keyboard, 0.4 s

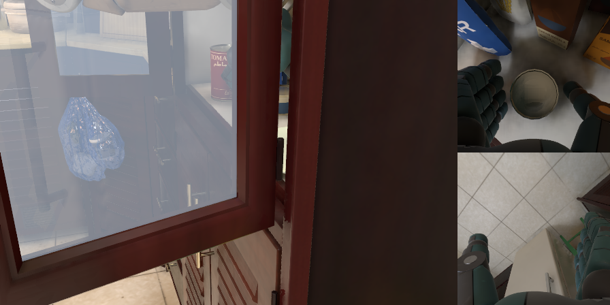R -188 205 69, 0 100 0, 46 0 89, 156, tips 0 -96 181, 43 93 184, 14 93 184, -14 93 184, -43 93 184. L 99 235 905, 28 77 57, 76 18 -63, 103, tips 0 66 181, 43 -63 184, 14 -63 184, -14 -63 184, -43 -63 184. Camera 1172, 0 38 93, 100 0 0

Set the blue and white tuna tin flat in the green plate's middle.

L> x26 thumb 0 -13 0 index 0 15 0 middle 0 15 0 ring 0 15 0 little 0 15 0
